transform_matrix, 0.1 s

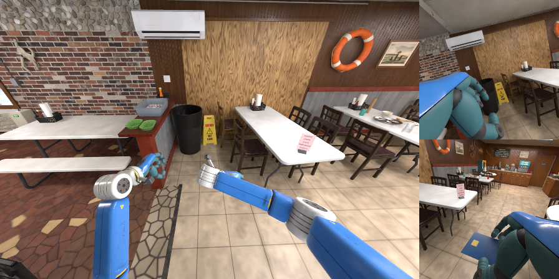R 631 -98 1144, 57 0 -82, 0 -100 0, 31, tips 16 16 108, 16 78 108, 7 45 62. L 594 193 1252, 46 -45 -77, -89 -19 -42, 18, tips 17 -24 106, 17 -70 107, 6 -44 74. Base. Head 0 31. Camera 140 1 1673, 85 0 -52, 0 -100 0
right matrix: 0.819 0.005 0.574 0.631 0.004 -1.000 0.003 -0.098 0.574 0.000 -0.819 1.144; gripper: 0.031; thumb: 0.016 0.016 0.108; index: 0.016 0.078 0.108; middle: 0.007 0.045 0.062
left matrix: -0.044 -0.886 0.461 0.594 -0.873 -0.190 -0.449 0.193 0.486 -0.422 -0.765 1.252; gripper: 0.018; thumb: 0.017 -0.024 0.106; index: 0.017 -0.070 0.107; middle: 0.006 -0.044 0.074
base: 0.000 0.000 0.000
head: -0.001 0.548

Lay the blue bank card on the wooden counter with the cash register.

right matrix: 0.820 0.005 0.573 0.633 0.004 -1.000 0.003 -0.098 0.573 -0.001 -0.820 1.143; gripper: 0.015; thumb: 0.016 0.020 0.107; index: 0.016 0.074 0.108
left matrix: -0.043 -0.887 0.459 0.597 -0.873 -0.190 -0.449 0.193 0.486 -0.420 -0.766 1.251; thumb: 0.017 -0.023 0.106; middle: 0.006 -0.044 0.073
base: 0.010 0.000 -0.011
